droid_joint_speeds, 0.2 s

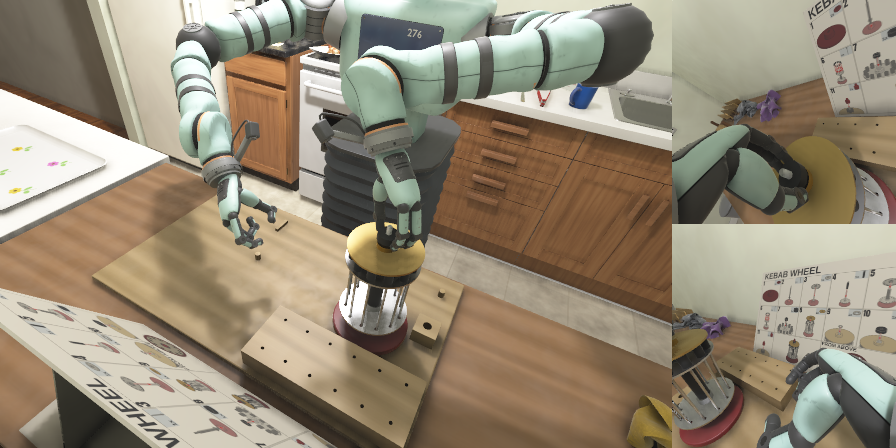R joints 71 43 -77 80 -80 27 -147, 555 -4 150, -26 74 -62, 96 24 -11, 26, tips 13 13 91, 14 66 92, 5 37 62. L joints 96 49 -90 96 111 -120 165, 525 186 218, -1 0 -100, -54 -84 1, 28, tips 13 -19 105, 18 -60 105, 4 -58 106. Torso joints 342. Base. Camera 914 287 541, -71 -34 -62, -48 87 7

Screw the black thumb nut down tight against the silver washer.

[0.00, 0.00, 0.00, 0.00, 0.00, 0.00, 0.00, 0.69, 0.000, 0.000, 0.000, 0.000, 0.000, 0.000, 0.000, 0.000, 0.000, 0.05, -0.05, -0.06, -0.08, 0.11, -0.04, 0.15, 0.84, 0.000, 0.008, 0.000, 0.000, 0.000, 0.000, 0.000, 0.000, 0.000, 0.000, 0.000, 0.000, 0.00]
